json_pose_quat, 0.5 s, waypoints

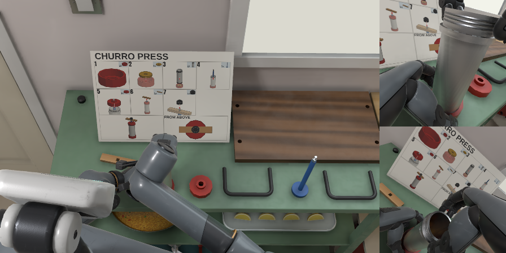R 471 54 170, 0 -1 -100, 98 22 0, 60, tips 17 8 124, 27 85 125, 6 85 125, -13 42 57. L 469 63 24, 4 -72 -70, -100 -5 0, 64, tips 17 -7 124, 27 -87 125, 6 -88 124, -14 -43 56. Base. Camera -59 -193 1223, 52 17 -84, 31 -95 0
{"right": {"position": [0.471, 0.054, 0.170], "rotation": [0.003, 0.624, 0.781, -0.003], "gripper": 0.060, "thumb": [0.017, 0.008, 0.124], "index": [0.027, 0.085, 0.125], "middle": [0.006, 0.085, 0.125], "ring": [-0.013, 0.042, 0.057]}, "left": {"position": [0.469, 0.063, 0.024], "rotation": [0.270, 0.669, -0.633, 0.282], "gripper": 0.064, "thumb": [0.017, -0.007, 0.124], "index": [0.027, -0.087, 0.125], "middle": [0.006, -0.088, 0.124], "ring": [-0.014, -0.043, 0.056]}, "base": [0.000, 0.000, 0.000]}

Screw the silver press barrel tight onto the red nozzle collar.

{"right": {"position": [0.472, 0.055, 0.171], "rotation": [0.001, 0.171, 0.985, -0.003], "gripper": 0.070, "thumb": [0.017, 0.003, 0.124], "index": [0.028, 0.090, 0.125], "middle": [0.006, 0.090, 0.125], "ring": [-0.013, 0.040, 0.066]}, "left": {"rotation": [0.272, 0.669, -0.632, 0.280], "gripper": 0.049, "thumb": [0.020, -0.041, 0.118], "index": [0.026, -0.070, 0.123], "middle": [0.006, -0.071, 0.122], "ring": [-0.013, -0.043, 0.056]}}
